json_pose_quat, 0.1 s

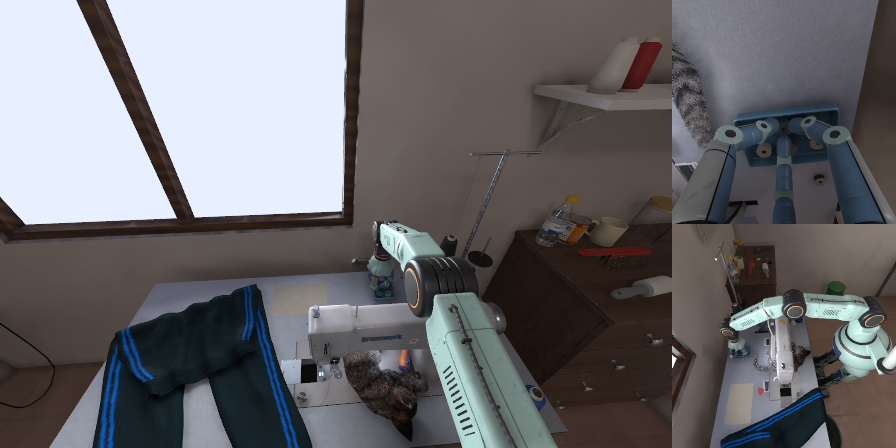R 660 -1 24, 0 0 -100, 81 -58 0, 14, tips 0 -15 147, 13 7 147, -13 8 147. Base. Camera 61 203 754, 80 -6 -59, -8 -100 0
{"arm": {"position": [0.660, -0.001, 0.024], "rotation": [0.001, -0.889, -0.457, 0.001], "gripper": 0.014, "thumb": [0.000, -0.015, 0.147], "index": [0.013, 0.007, 0.147], "middle": [-0.013, 0.008, 0.147]}, "base": [0.000, 0.000, 0.000]}

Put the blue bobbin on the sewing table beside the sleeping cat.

{"arm": {"position": [0.660, -0.001, 0.023], "gripper": 0.011, "thumb": [0.000, -0.014, 0.147], "index": [0.008, 0.004, 0.147], "middle": [-0.013, 0.007, 0.147]}}
